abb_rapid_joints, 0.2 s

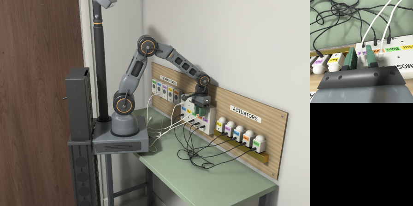R joints 0 16 112 -1 53 -25, 466 -2 202, -3 -2 -100, -43 90 0, 27. Torso joints 576. Base. Camera 69 -1516 837, 9 93 -35, 99 -10 0
MoveAbsJ [-0.2,16.5,111.8,-1.2,53.2,-24.5], vmax, fine, tool0;
g_MoveTo 26.5;
Set_torso [576.1];
Set_base [0.0,0.0,0.0];

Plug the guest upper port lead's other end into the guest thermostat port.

MoveAbsJ [1.1,9.7,116.2,-1.2,55.6,-26.3], vmax, fine, tool0;
g_MoveTo 21.5;
